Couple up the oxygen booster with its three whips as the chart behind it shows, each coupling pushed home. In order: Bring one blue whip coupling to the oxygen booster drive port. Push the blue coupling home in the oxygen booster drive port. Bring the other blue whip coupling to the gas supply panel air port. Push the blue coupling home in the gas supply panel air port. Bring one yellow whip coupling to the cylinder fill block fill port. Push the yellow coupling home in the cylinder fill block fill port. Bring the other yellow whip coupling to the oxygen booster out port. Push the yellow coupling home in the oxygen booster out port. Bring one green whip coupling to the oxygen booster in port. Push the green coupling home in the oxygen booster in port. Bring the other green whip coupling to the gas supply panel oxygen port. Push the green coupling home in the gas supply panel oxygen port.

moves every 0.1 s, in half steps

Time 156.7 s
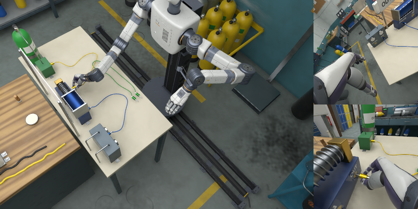C562 R375880470452577458434500575003t514535624i515562626m507545563r490543556l478542551e449853546 L540815410500600500575500567096t515512623i521394624m504394625r487393622l472396602e635787448

R488500484t504531486i507466484
Rt505535483i508463480
R496500493t506538480i509460477
Rt507542477i510457474
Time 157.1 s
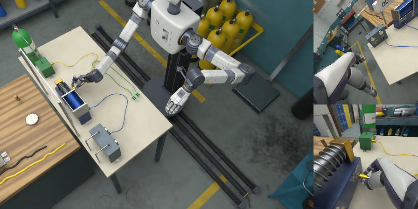C562 R374880469452577458434500575003t514535624i515561626m507545563r490543556l478542551e449852545 L540815410500600500575500567096t515512623i521394624m504394625r487393622l472396602e635787448

hold
hold
R497502497t503522491i505475490
R498500501t500499500i500499500
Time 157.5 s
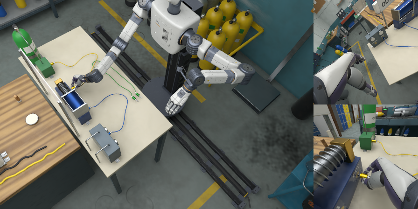C562 R374880469452577458434500575002t514537624i515562626m507545563r490543556l478542551e449852545 L540815410500600500575500567096t515512623i521394624m504394625r487393622l472396602e635787448

Rt500497500i500501500
R498502499t500496500i500503500
R500502500t501493500i500505499m500500502r500499502l500499501
Rt501493500m500498504r500498504l500499504
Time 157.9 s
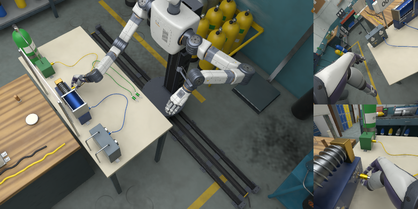C562 R374880469452577458434500575009t514532624i515566626m507545563r490543556l478542551e449853545 L540815410500600500575500567096t515512623i521394624m504394625r487393622l472396602e635787448

Rt501496500i500501499m500499508r500499503l501498506
Rm500499504r500499506
Ri500498500r500499505l500500502
R501500502m499500502r500500504l500500502
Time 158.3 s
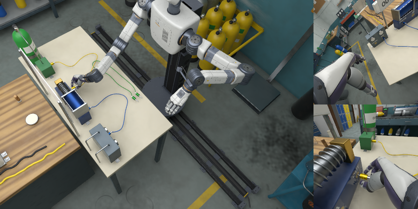C562 R374880469452577458434500575013t515527624i515567625m507544569r490541561l479540556e449853546 L540815410500600500575500567096t515512623i521394624m504394625r487393622l472396602e635787448

R506500508r500500502e497504512
R513502514r500500502e499510518
R514502516m500500502l500500502
R514502516m500500502
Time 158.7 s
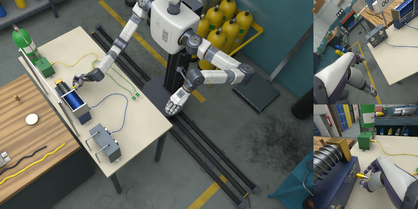C562 R377880472452577458434500575012t515527624i515567626m506543571r490540565l478540558e449855549 L540815410500600500575500567096t515512623i521394624m504394625r487393622l472396602e635787448

R510502509m500500502r500500501
R503500503m500500502l501499501
Rm500500502
Rt500505500i500494500
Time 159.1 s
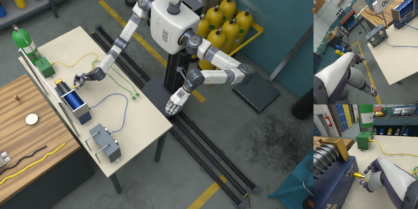C562 R378880473452577458434500575012t515528624i515566626m506543574r490540566l479539560e450856550 L540815410500600500575500567096t515512623i521394624m504394625r487393622l472396602e635787448

hold
Rt500505500i500494500
Rt500505500i501493500
Rt500504500i501494500
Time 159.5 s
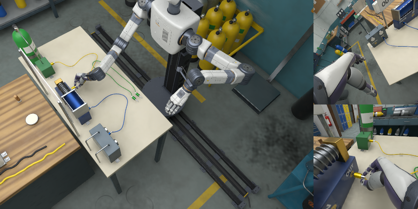C562 R378880473452577458434500575002t515534624i516558626m506543574r490540566l479539560e450856550 L540815410500600500575500567096t515512623i521394624m504394625r487393622l472396602e635787448

Rt500504500i501493500
Rt500505500i500498499
Rt501508498i502489497m500500499r500500499l500500499
Rt502517494i504481493m500500497r500500497l500500497
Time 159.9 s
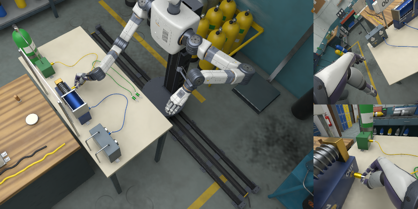C562 R378880473452577458434500575000t515536625i516556626m506543574r490540566l479539559e450856550 L540815410500600500575500567096t515512623i521394624m504394625r487393622l472396602e635787448

Rt503523490i505474489l501500497
R499500498t502523491m500500497r500500497
R494498490m500500497r500500497l501501497
R492500485m500500497
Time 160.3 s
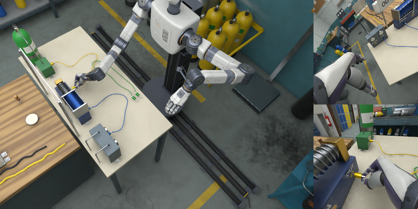C562 R377881473452577458434500575000t513537624i516556626m506543570r490540562l479539556e450855550 L540815410500600500575500567096t515512623i521394624m504394625r487393622l472396602e635787448

R485500479m500500497r500500497
R480498476m500500497r500500497l500500498
R477498473
R477500473m500500497r500501497l500500498
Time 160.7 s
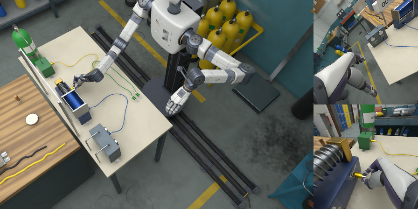C562 R375881470452577459435500576000t512538624i516556626m506543566r491540559l479540553e449853546 L540814410500600500575500567096t515512623i521394624m504394625r487393622l472396602e635787448

R483500479
R488498484
R493498490m500501498r499501499l500501499
R497498497
